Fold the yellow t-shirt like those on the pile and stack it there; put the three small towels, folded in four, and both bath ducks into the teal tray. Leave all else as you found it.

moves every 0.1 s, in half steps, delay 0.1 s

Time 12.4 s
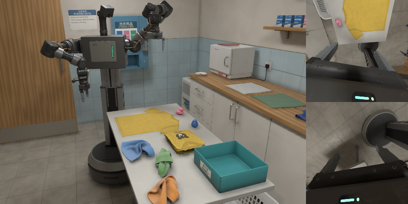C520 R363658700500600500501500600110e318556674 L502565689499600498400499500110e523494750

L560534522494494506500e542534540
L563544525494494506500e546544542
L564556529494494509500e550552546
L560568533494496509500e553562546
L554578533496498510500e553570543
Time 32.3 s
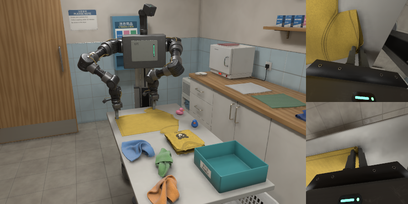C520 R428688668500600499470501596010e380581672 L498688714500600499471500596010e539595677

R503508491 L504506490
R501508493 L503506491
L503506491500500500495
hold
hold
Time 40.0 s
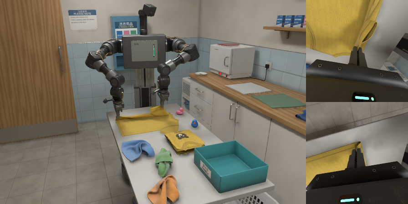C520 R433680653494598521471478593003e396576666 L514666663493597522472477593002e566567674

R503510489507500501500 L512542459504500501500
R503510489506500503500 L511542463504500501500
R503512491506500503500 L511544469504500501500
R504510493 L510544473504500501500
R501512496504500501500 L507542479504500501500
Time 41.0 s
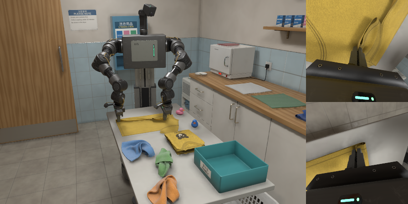C520 R434685649491595529472470591003e407581665 L517684651491595529472470591002e552582674

hold
hold
hold
R501500493491500497511 L503500494490500496511
R504500487480500495525 L504498487482500493525
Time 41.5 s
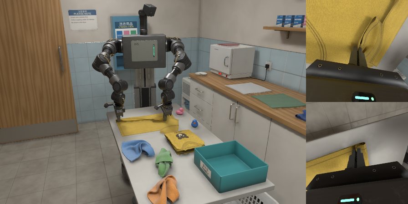C520 R434685649491595529472469591003e408581665 L518685650491595529472469591002e551583674

R505500483474500492500 L504498484476500493500e525476497
R505498483474500492534 L504498484476500493534e525482500
R505498483474500492500e460486503 L505498483474500492500e521486501
R508498483477500492500 L507498482476500493500e521490501
R508496480483500495500 L507496479483500495500
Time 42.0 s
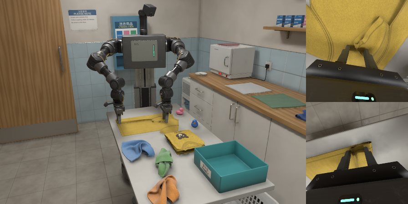C520 R435685645497599510470490595042e398579666 L519685646497599510471490595042e557580674

R508498474490500496500 L508498480490500496500
R509496470494500497500 L507498476494500497500
R509498470496500499500 L508498474496500499500
R508498472496500499500 L508498474496500499500
R507496473496500499500 L508496477496500499500
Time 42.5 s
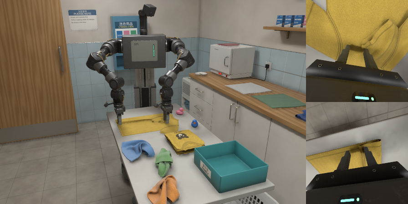C520 R437684639500600502470498595042e397578666 L520684641499600502471498596042e557578673

R508486477496500499500 L504486484496500499500
R507472482 L503472491
R505460483 L501460496
R505452480 L503452497
R508448477 L503448494
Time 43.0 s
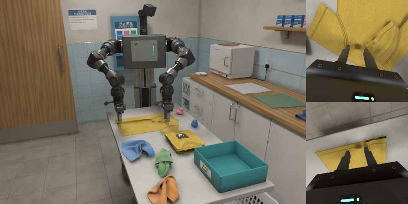C520 R438679633500600500470500595042e399575665 L521679638500600500471500596042e558575673

R507446476 L503446494
R508448477 L503448494
R507448479 L501450496
R507456482e514466494 L501454496
R504464484 L500462497
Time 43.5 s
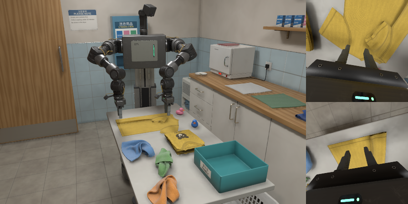C520 R440666628500600500470500596042e401567665 L522666636500600500470500596042e560567673

R503478491 L500478497
hold
L500500500
hold
hold
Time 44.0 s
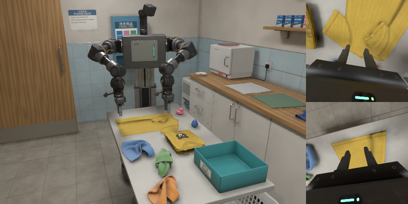C520 R441662626500600500470500596042e402563664 L522662636500600500471500596042e561563673

B504500500
B515500500
B529500500
B535500500
B531500500
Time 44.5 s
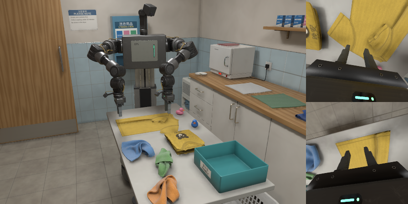C520 R441662619500600499470501596042e402563658 L522662629500600499471501596042e561563667

B518500500
R500494508
hold
hold
hold
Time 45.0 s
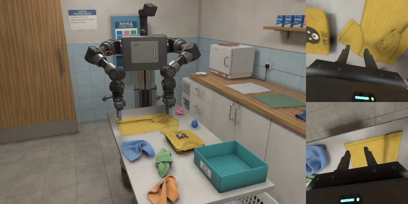C520 R442663611500600501470500596042e402563650 L523663620500600500470500596042e563562659

hold
hold
hold
hold
hold
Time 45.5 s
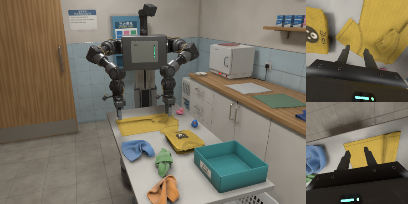C520 R442663611500600501470500596042e403564650 L523663621500600500471500596042e562563659

hold
R506502497 L506500494
R511514480 L514512474
R517524469 L521520464
R519524469 L522522463500500500497
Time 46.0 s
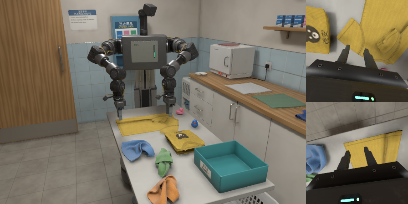C520 R443664610500600500470500596042e405565650 L524664619500600500470500596042e561564659

R518524473 L522522466
R518526476499500501497 L521526467
R515532476499500501497 L518532467
R514536477 L515536467
R508540480 L514540472
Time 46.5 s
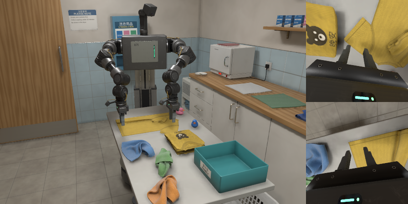C520 R447671603500600500470500596039e417571650 L529670611500600500471500596039e556570658

R507540484 L511538477
R505538489 L507540482
R504538493 L505540486
R503534494 L504540490
R501530496 L503534491
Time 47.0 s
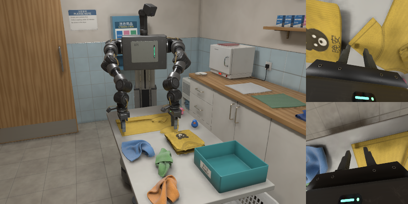C520 R448680600500600500470500595039e426581651 L531680606500600500471500596039e548580659

R500518497 L501520496
L501508499
hold
hold
hold
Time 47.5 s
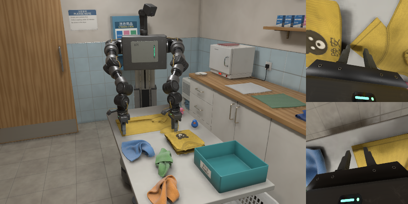C520 R448683600500600500470500595039e430585653 L532683605500600500471500596039e544585660

R500506500 L500506500
R501512501 L500514500
R501520501 L500520500
R501522501 L500522500500498500500
R501520501 L501520499
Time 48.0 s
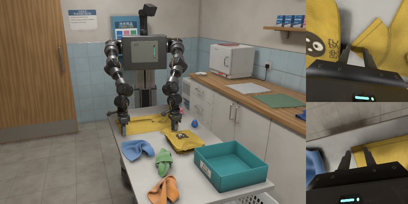C520 R448686600500600500470500596039e431587653 L532686605500600500471500596039e542587660

R500518500499500499500 L500518500
R499512501 L499510501
R499508504501500499496 L499510504500500500493
R497510506 L499510504
R497508506500500500491 L499508507501500501490
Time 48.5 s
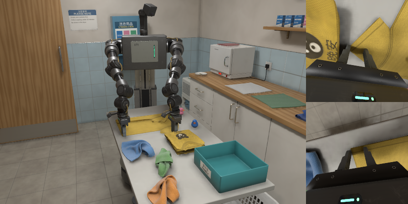C520 R449688600500600500470500595038e432590654 L532688605500600499470501595034e540590661

R497508506 L499508507
R499508504500500500494 L499508507500500500494
R499508507 L497508509
R497508506500500500495 L497508509500500500495
R499508507 L497510509
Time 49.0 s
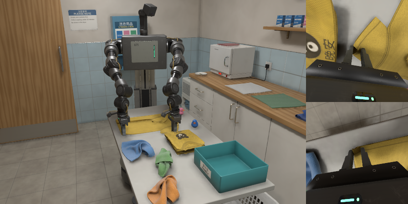C520 R448688602500600500470500596019e429588653 L531688606500600499470501595019e543588661

R497508506499500499496 L499510507503500500495
R499508507 L497508509
R497508506501500499495 L499510507501502499496
R499508507 L497510509
R497510506500500500497 L499508507500500500497
